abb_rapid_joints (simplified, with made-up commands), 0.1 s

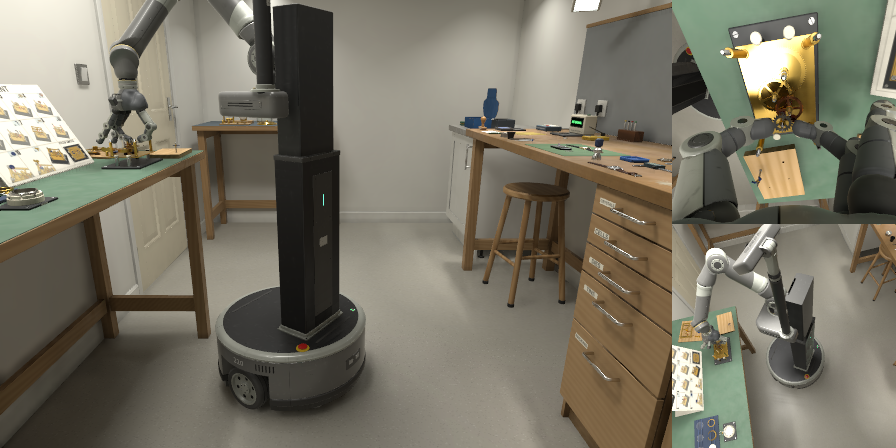R joints -12 36 35 117 -43 43 35, 413 320 956, -1 1 -100, 92 38 0, 21, tips 0 -24 158, 30 115 165, 0 20 160, -30 107 169. Torso joints 843. Base. Camera -1026 1202 1130, 53 -79 -30, -83 -56 0
MoveAbsJ [-12.1,35.7,35.1,116.8,-43.4,43.2,34.9], v10, fine, tool0;
g_MoveTo 21.4;
Set_thumb [0.0,-24.3,157.6];
Set_index [30.3,115.4,165.0];
Set_middle [0.0,20.4,159.8];
Set_ring [-30.3,107.0,169.3];
Set_torso [843.1];
Set_base [0.0,0.0,0.0];

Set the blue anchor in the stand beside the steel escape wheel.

MoveAbsJ [-12.0,35.5,35.3,116.8,-43.2,43.4,34.7], v10, fine, tool0;
g_MoveTo 22.5;
Set_thumb [0.0,-24.5,157.6];
Set_index [30.3,122.7,158.6];
Set_middle [0.0,21.1,159.8];
Set_ring [-30.3,119.1,161.5];
Set_base [0.2,0.0,0.0];
